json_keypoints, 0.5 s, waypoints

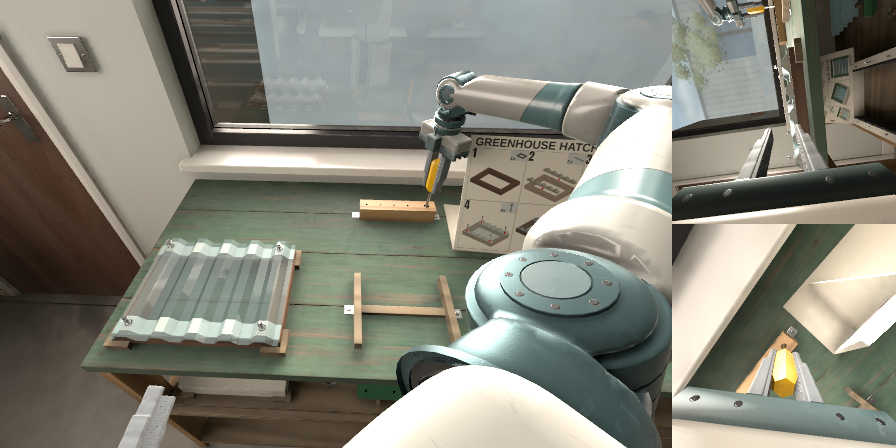R 412 -739 120, 0 0 -100, -95 31 0, 28. L 440 28 68, 67 -74 1, 0 0 -100, 40. Base. Head -45 44. Camera 111 -61 644, 51 -51 -70, -71 -71 0
{"right": {"points": [412.1, -738.8, 240.3, 434.8, -746.0, 120.3, 389.1, -731.3, 120.3]}, "left": {"points": [359.5, 116.8, 67.0, 440.5, 28.1, 37.5, 440.3, 28.3, 97.8]}, "base": [0.0, 0.0, 0.000], "head": [-0.786, 0.768]}

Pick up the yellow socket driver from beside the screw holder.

{"right": {"points": [421.9, -714.0, 294.5, 431.6, -716.0, 174.5, 412.1, -711.5, 174.5]}, "left": {"points": [359.1, 117.3, 67.1, 440.2, 28.6, 37.6, 440.0, 28.9, 97.9]}, "base": [0.6, 0.5, 0.000], "head": [-0.787, 0.761]}
